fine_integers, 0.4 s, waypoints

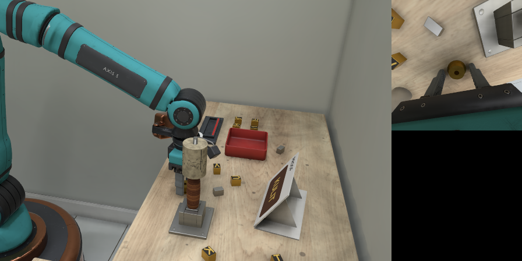R 634 -204 18, 0 0 -100, -52 -86 0, 56. Camera 510 -1026 614, 16 87 -46, 99 -16 3
63390,-20416,1772,-30226,8443,52,5588

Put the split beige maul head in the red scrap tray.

63381,-20463,2378,-30219,8439,36,7191
